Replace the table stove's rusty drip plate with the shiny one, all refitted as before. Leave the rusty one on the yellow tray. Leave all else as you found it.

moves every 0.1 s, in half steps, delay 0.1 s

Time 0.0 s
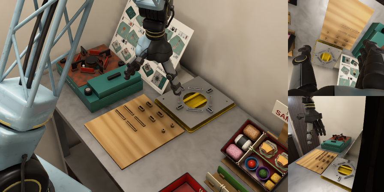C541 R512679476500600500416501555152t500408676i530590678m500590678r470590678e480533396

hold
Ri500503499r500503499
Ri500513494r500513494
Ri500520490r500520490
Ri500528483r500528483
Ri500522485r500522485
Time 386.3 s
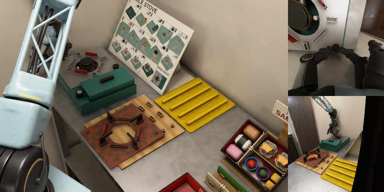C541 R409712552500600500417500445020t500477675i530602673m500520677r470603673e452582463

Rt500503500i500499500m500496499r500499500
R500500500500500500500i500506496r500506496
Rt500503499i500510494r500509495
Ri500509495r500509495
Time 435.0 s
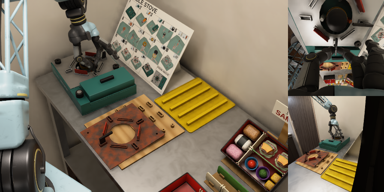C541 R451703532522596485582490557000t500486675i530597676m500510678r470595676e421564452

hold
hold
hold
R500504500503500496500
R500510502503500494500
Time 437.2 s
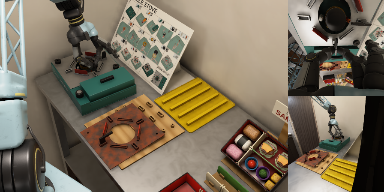C541 R451702532527596488581485557000t500486675i530597676m500510678r470595676e417564451

hold
hold
hold
R502504500500502502500
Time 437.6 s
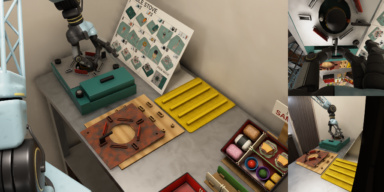C541 R451702532527595488580484557000t500486675i530597676m500510678r470595676e417564451

R504508501497502506500
R506510501495502507500
R504510501497502508500
R502512500
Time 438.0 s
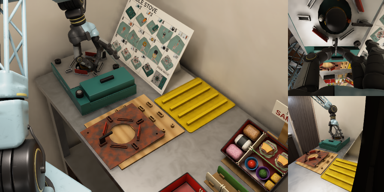C541 R452704532523596485582489556000t500486675i530597676m500510678r470595676e419565453

R502512500500500502500
R500512500
R500508500
R500498498
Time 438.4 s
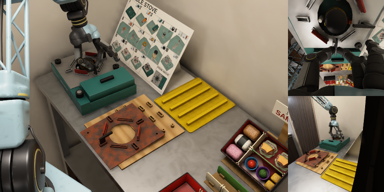C541 R452706532522596485582490556000t500486675i530597676m500510678r470595676e421566454

hold
R502500500
hold
hold
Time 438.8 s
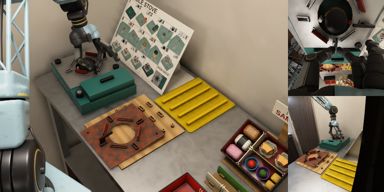C541 R452706532522596485582490556000t500486675i530597676m500510678r470595676e421566454

hold
R500492500
R500484498
R498482498
R498484498
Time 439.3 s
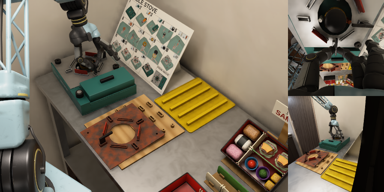C541 R452704532522596485582490556000t500486675i530597676m500510678r470595676e421565453

hold
hold
hold
hold
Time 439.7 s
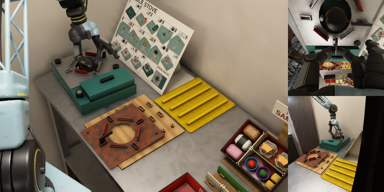C541 R452702532522596485582490556000t500486675i530597676m500510678r470595676e421564452

R498502498
R496506497
R496510497
R498512498
R498510498502500500500
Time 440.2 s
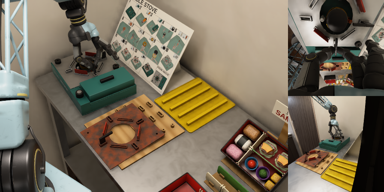C541 R451704532522596485582490556000t500486675i530597676m500510678r470595676e421565453

R500510498
R500508500
R497506506
R500500500
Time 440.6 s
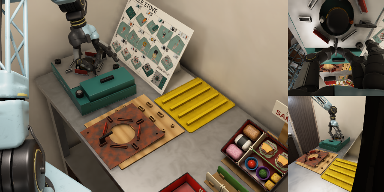C541 R451706532522597486582490556000t500486675i530597676m500510678r470595676e421565453

hold
hold
hold
hold
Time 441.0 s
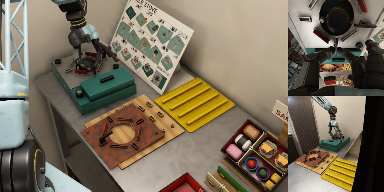C541 R451706532522597486582490556000t500486675i530597676m500510678r470595676e421565453

hold
R500492498
R500486500
R502486500
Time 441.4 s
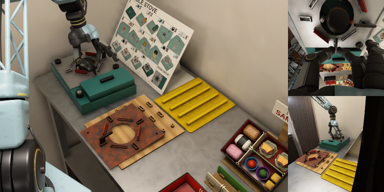C541 R451705531522597486582490556000t500486675i530597676m500510678r470595676e421565453

R504490503498498500500
hold
hold
hold
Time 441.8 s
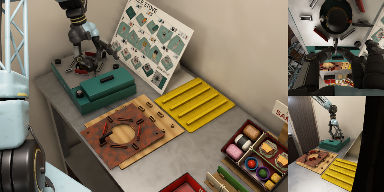C541 R451703532522596485582490557000t500486675i530597676m500510678r470595676e421565453

R500502500
R500506500
R500508500
R500506500
hold
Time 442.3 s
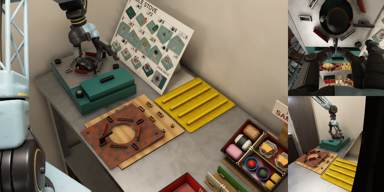C541 R451705532522596485582490557000t500486675i530597676m500510678r470595676e421565453

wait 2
R502502498
R502506498
R500508500
R500508500
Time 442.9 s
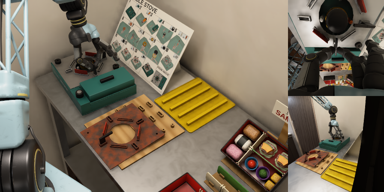C541 R451705532522596485582490557000t500486675i530597676m500510678r470595676e421566453

R498506502
R497502504
R497500504508500503500
R503502496517500510500
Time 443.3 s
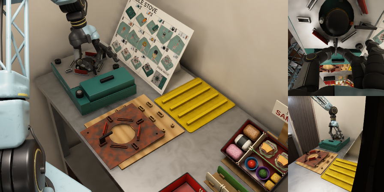C541 R451707532522596485582490557000t500486675i530597676m500510678r470595676e421567454

R508502489522500515500
R510504489522500515500
R507506491518500513500
R505504495513500508500
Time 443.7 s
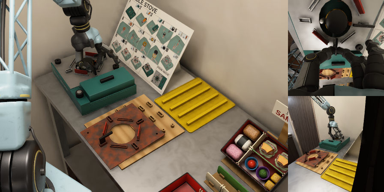C541 R452708531513599499582490556000t500486675i530597676m500510678r470595676e427560449

R503502496507500505500
hold
hold
Rt500508497i500499500m500486494
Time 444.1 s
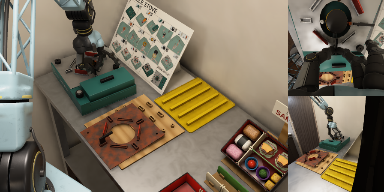C541 R452709531509599505583490555000t500486675i530597676m500510678r470595676e430557447

Rt500503499m500495498
Rt500499500i500501500m500501500
Ri500501500
Rt500499500
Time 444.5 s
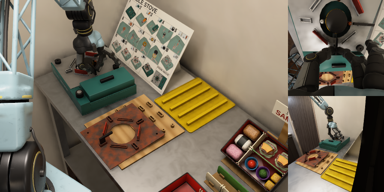C541 R452709531509599505583490555003t500485676i530597676m500512678r470595676e431557447

Rm500500499
Rt500497499m500502499
Rt500494500i500508496m500507500r500508496
Rt500493500i500515491m500507500r500519490
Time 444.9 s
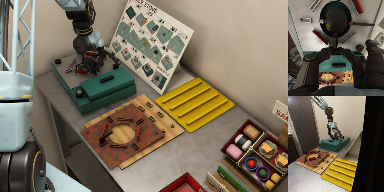C541 R452709531509599505583490555006t500483675i530598676m500513678r470595676e431557447

Rt500496500i500515491m500505500r500520488
R502498500t500499500i500513491r500518488
R500490500i500511491r500512490
R500478500i500509493r500509493
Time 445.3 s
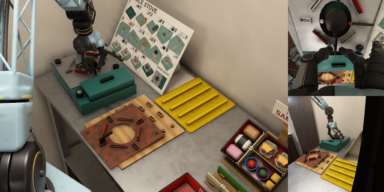C541 R452708531509599505583490555017t500478675i530615665m500519678r470618663e431557447

R500468500i500508493
R500462498500502500500t500499500m500502500
R502470484500510500500
R507484465500518500500
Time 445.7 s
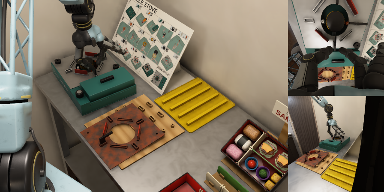C541 R452701530509599505584489554018t500478675i530623658m500520678r470625657e430554444

R510494439502532500500
R516498415502544500500
R517498401502550500500
R520498400502552500500
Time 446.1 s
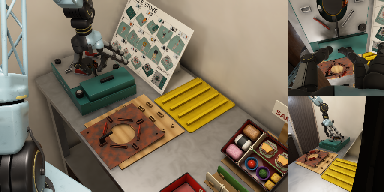C541 R455700515510599504595489530020t500478675i530624657m500521678r470624657e428548437

R522500400502552500500
R520500400502552500500
R520500400502552500500
R520500400502552500500
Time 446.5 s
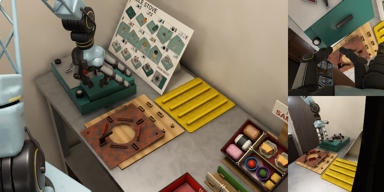C541 R459700493511599503599490490020t500478675i530624657m500521678r470624657e424540427

R520498400502552500500
R520498400500552502500
R520500400500552502500
R522502400502554500500
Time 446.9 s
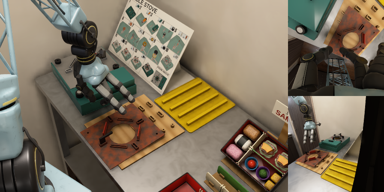C541 R463700471510599501587491452020t500478675i530624657m500521678r470624657e423535418

R518506410502554500500
R514514423500550500500
R512540443500532500500
R509564461498512500500
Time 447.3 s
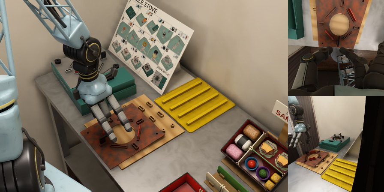C541 R466703453509600499563493423020t500478675i530624657m500521678r470624657e423531412

R507564481498502500500
R503548494
R498524498
Rr500500499
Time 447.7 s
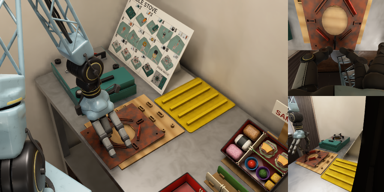C541 R467715449510600498561493421020t500478675i530624657m500521678r470624657e430537423

hold
Rr500501499
R500502500
R502518502
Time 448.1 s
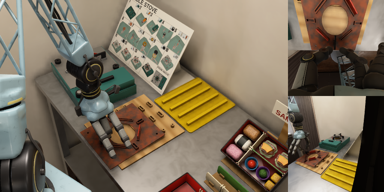C541 R467715449509600498561493421020t500478675i530624657m500521678r470625656e430538424

R501536504498500502500
R501540504
R502530502
R500514498
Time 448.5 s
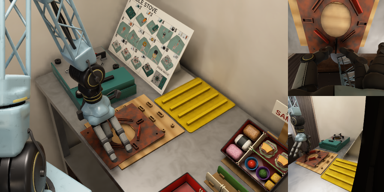C541 R467722450509600497561492421020t500478675i530624657m500521678r470625657e434542430

hold
hold
Rm500499500
Rt500504500m500496500
hold
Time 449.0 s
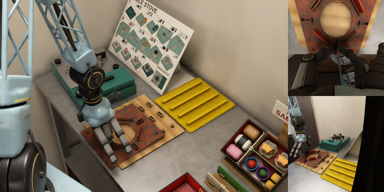C541 R467723450509600497561493421019t500478675i530624657m500520678r470625657e436543431

Rm500496500
Rt500504500m500496500
Rt500504500m500496500
Rt500504500m500496500
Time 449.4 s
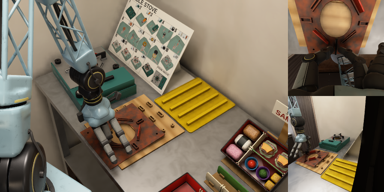C541 R467723450509600497561493421009t500483675i530624657m500515678r470625657e436543431

Rt500504500m500496500
Rt500504500m500496500
Rt500499500m500499500
Rt500503499i500499501m500494498r500498502
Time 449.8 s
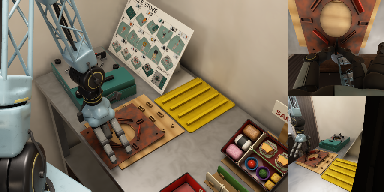C541 R467723450509600497561493421004t500486676i530624657m500512678r470625657e436543431

Rt500507497i500494505m500488495r500493506
Rt500511495i500493506m500483492r500493506
R500494500i500492506r500492506
R500484500t500511496i500492506m500484493r500492506
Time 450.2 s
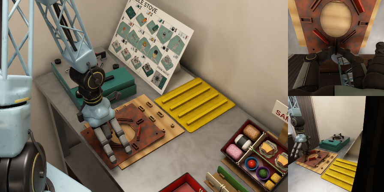C541 R467723450509600497561493421001t500486675i530619662m500510677r470619662e436543431

R500480498i500492506r500492506
R500478498i500492505r500492505
R500478500i500492505r500492505
R498476500i500492505r500492505
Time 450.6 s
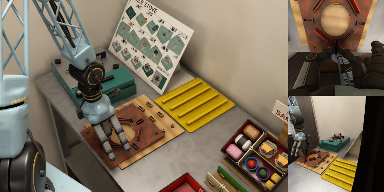C541 R467718449509600497561493421000t500487675i530609669m500511678r470609669e433540428

R498484500i500492505r500492505
Ri500492504r500492504
Ri500493503
hold
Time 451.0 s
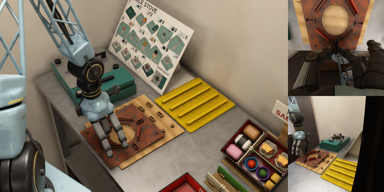C541 R467716449509600497561493421000t500487675i530599674m500511678r470599674e431538425

R500496500i500496502r500496502
R500478500
R500456500
R497430504e479460431
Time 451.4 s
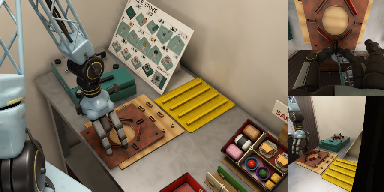C541 R467713449509600497561492421000t500487675i530595676m500511678r470595676e429537423

R494416513e479456416
R482428540498500502500
R466452570493502505500
R457478591493502507500
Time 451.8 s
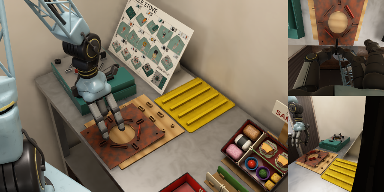C541 R463696458507600496561492421000t500487675i530594676m500511678r470594677e423530409

R457494595493502507500
R457500595495504507500
R455502597495502507500
R455502595495502507500
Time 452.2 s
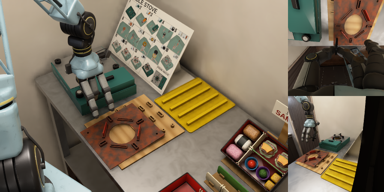C541 R454695478502600490560491420000t500487675i530594676m500511678r470594677e417537421

R455500595495502507500
R455500595497502508500
R455502595497502508500
R457500595495502507500
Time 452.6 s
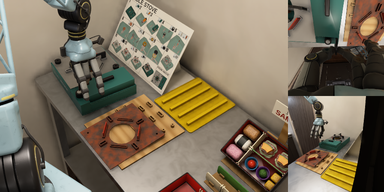C541 R445696497498599487559491420000t500487675i530594677m500511678r470594677e414543430

R457500595495504507500
R455502595497504508500
R457500593497502508500
R457500593497502508500
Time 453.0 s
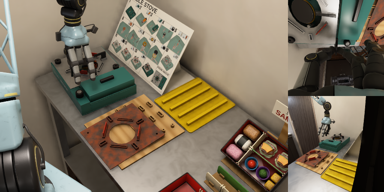C541 R434695520492598482557489419000t500487675i530594677m500511678r470594677e412557445

R457502593497502508500
R466514574497502506500
R477528551497502504500
R488538527
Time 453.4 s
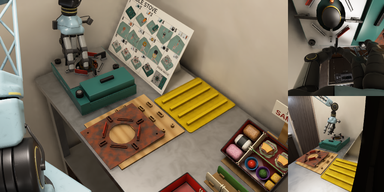C541 R427698535489597479557489418000t500487675i530594677m500511678r470594677e411568453

R497538508
R502524500
hold
hold
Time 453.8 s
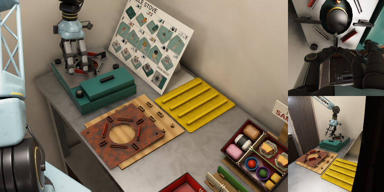C541 R426704537488597479556489418000t500487675i530594677m500511678r470594677e411574458

hold
R502500498502500500500
R502504498502502502500
R502504498501502504500
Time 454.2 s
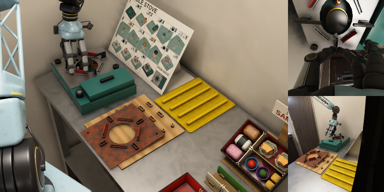C541 R426704537488597480556490418000t500487675i530594677m500511678r470594677e412573457

R502506500502500502500
R500506500
R498506498
R502506500
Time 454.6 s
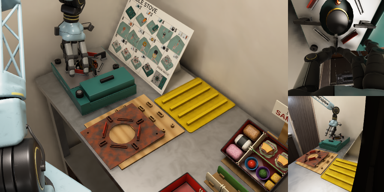C541 R426706537486597480556491418000t500487675i530594677m500511678r470594677e413574458

R506502503
R504502503503500496500
R496502497510500485500
R491502493515500478500
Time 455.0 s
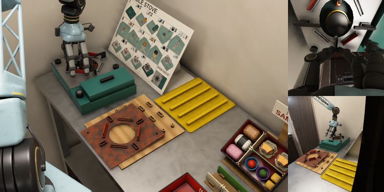C541 R426707538491598483556491417000t500487675i530594677m500511678r470594677e410573457

R489504490513500478500
R493508493511500481500
R495508495510500485500
R496502497507500491500
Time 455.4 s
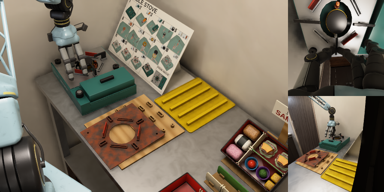C541 R425708537504600492555491417000t500487675i530594677m500511678r470594677e400570452

hold
hold
hold
Rt500507497m500489495
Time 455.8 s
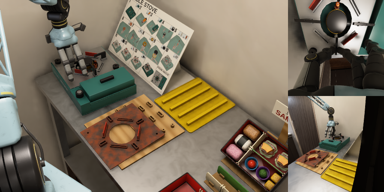C541 R425708537506600493554491417000t500487675i530594677m500511678r470594677e399570451

Rt500502499m500497499
R500500498t500499500m500501500
hold
Rt500499500
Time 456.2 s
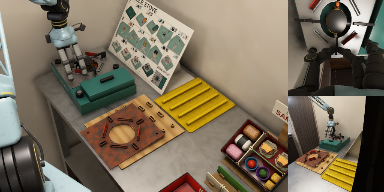C541 R425708536506600493554491417003t500486676i530594677m500513678r470594677e399570451

Rt500499500m500500499
Rt500496500m500503500
Rt500493500i500513494m500506500r500513493
Rt500494500i500517491r500517491
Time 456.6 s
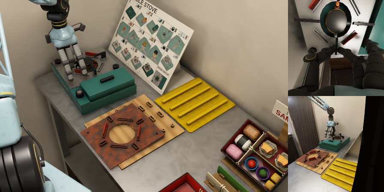C541 R425708536506600493554491417007t500483676i530595676m500514678r470595677e399570451

Rt500497500i500521487r500521487
R500496500i500518487r500516489
R500486500i500513490r500513490
R500474500i500508493r500508493
